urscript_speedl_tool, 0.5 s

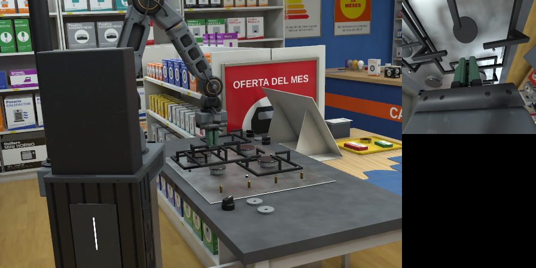R 21 359 1459, 0 100 0, -94 0 -34, 7. Base. Camera 470, -1 22 98, 100 5 0

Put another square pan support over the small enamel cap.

speedl(in_tool([0.003, -0.003, 0.089, 0.00, 0.01, 0.00]), a=5)
rq_move(254)
set_base([0.000, 0.000, 0.000])
